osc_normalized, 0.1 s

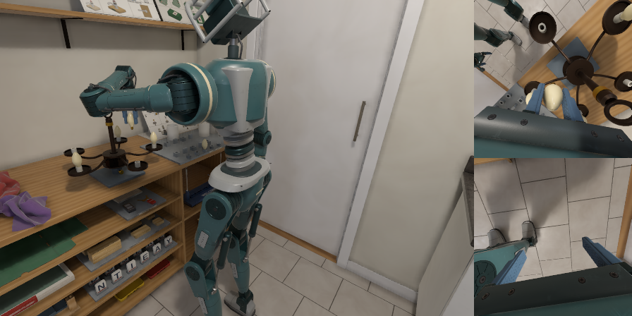R 83 -329 482, 0 0 -100, 0 -100 0, 110. L 518 76 1079, -1 -1 -100, 88 48 -1, 33. Base. Camera -478 794 1421, 47 -79 -41, -85 -53 5

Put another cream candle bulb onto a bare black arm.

[0.000, 0.000, 0.000, 0.000, 0.000, 0.000, -1.00, -0.031, 0.027, -0.017, 0.001, 0.000, 0.192, 0.58, 0.000, 0.000, 0.000]
